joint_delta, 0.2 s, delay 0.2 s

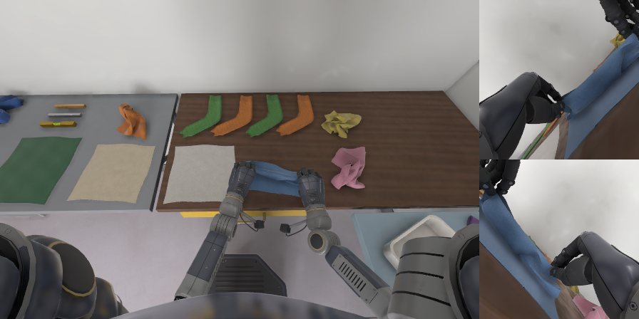R joints -55 -37 24 93 58 38 -49, 434 -223 840, 80 -11 -59, 60 22 77, 0, tips 16 39 125, 22 50 126, 6 50 125, -13 47 122, -28 49 109. L joints 41 -23 -55 81 -16 21 -18, 461 -35 840, 80 -12 -59, -52 37 -77, 0, tips 18 -54 121, 17 -63 126, 5 -40 121, -13 -47 122, -28 -50 109. Torso joints 622. Base. Head 0 57. Camera 101 -1 1470, 54 0 -84, 0 -100 0

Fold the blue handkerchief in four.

R500497491496492516508500t505543476i497476488m499488494r500500500l500500500 L487495515501497512500500t503474482i503527489m500501499r500500500l500499500 B500500500
